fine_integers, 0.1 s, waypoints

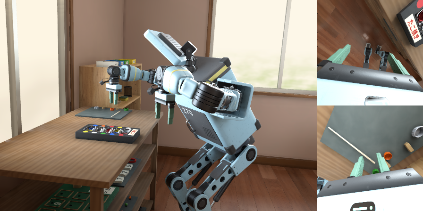R 370 -574 81, 0 0 -100, 31 -95 0, 38. L 373 144 132, 1 0 -100, 0 -100 0, 110. Base. Camera 1024 1337 453, -45 -87 -19, -89 45 4
37005,-57359,8068,-30982,-4956,66,3793,37311,14360,13184,-31368,-8,-108,11000,0,0,0

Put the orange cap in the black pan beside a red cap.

35700,-63597,8043,-31173,-4343,88,4093,37332,14326,13163,-31418,-12,-2,11000,-18,30,-5
